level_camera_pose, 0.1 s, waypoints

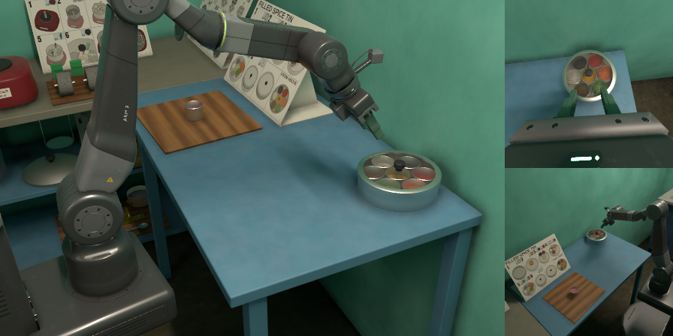R 238 557 1071, 52 83 21, 37 0 -93, 44. Base. Camera 743, -2 52 86, 100 4 0
R560639518552583521537500407044 B500500500

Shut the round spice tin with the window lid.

done
